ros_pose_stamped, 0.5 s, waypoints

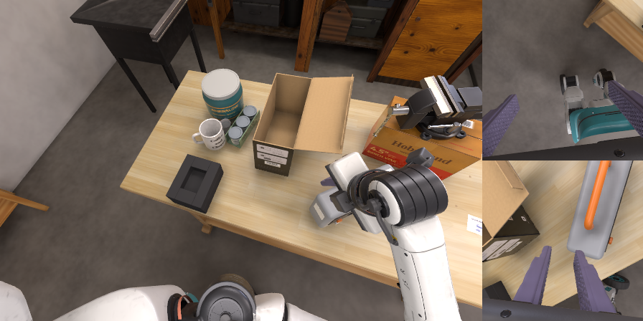R 152 -542 227, 33 -13 -93, -94 -3 -33, 33. L 324 158 388, 0 0 -100, 0 -100 0, 128. Camera 62 -317 748, 44 -13 -89, -44 -89 -9
right_pose: {position: {x: 0.1522, y: -0.5424, z: 0.2271}, orientation: {x: -0.698, y: 0.692, z: -0.167, w: 0.073}}
right_gripper: {position: 0.0327}
left_pose: {position: {x: 0.3242, y: 0.1584, z: 0.3884}, orientation: {x: 1.000, y: 0.001, z: 0.000, w: 0.000}}
left_gripper: {position: 0.1280}

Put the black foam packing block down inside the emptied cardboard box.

right_pose: {position: {x: 0.2320, y: -0.4257, z: 0.2071}, orientation: {x: -0.780, y: 0.621, z: -0.078, w: 0.023}}
right_gripper: {position: 0.1000}
left_pose: {position: {x: 0.3237, y: 0.1579, z: 0.3877}, orientation: {x: 1.000, y: 0.001, z: 0.000, w: 0.001}}
